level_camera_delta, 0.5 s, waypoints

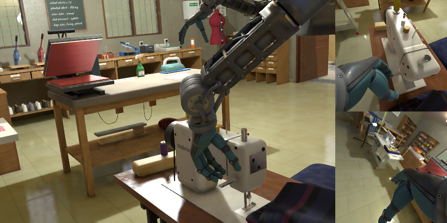R 116 71 1605, 0 100 0, -96 0 27, 96, tips 15 -12 123, 21 106 124, 4 106 125, -13 107 122. L 120 348 776, 59 80 -13, 52 -50 -70, 44, tips 15 -17 124, 21 -76 125, 4 -76 125, -12 -77 122. Base. Camera 1268, -2 24 97, 100 8 0

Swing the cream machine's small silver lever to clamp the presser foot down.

R500500500 L500535500t500500500m500500500r500500500 B500500500
